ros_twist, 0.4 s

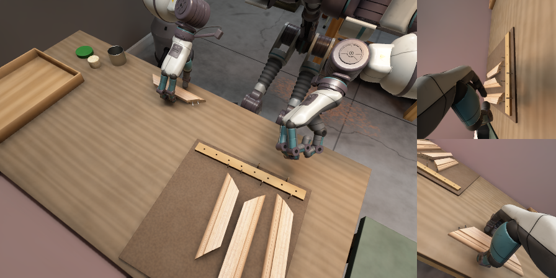R 615 -240 25, 3 0 -100, 100 -2 3, 60, tips 21 17 153, 30 97 155, 5 98 154. L 705 215 112, 52 49 -70, -76 64 -11, 4, tips 24 -40 133, 27 -75 135, 9 -54 93. Base. Camera 1097 162 640, -49 -28 -83, -53 85 3

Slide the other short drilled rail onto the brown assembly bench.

right_twist: {linear: {x: 0.019, y: 0.019, z: 0.118}, angular: {x: 0.00, y: -0.01, z: 0.11}}
right_gripper: {position: 0.052}
right_thumb: {thumb_x: 0.000, thumb_y: 0.003, thumb_z: 0.000}
right_index: {index_x: 0.000, index_y: -0.004, index_z: 0.000}
right_middle: {middle_x: 0.000, middle_y: -0.001, middle_z: -0.001}
left_twist: {linear: {x: 0.000, y: 0.000, z: 0.000}, angular: {x: 0.00, y: 0.00, z: 0.00}}
left_gripper: {position: 0.004}
left_thumb: {thumb_x: 0.000, thumb_y: 0.000, thumb_z: 0.000}
left_index: {index_x: 0.000, index_y: 0.000, index_z: 0.000}
left_middle: {middle_x: 0.000, middle_y: 0.000, middle_z: 0.000}
cmd_vel: {linear: {x: 0.000, y: 0.000}, angular: {z: 0.000}}
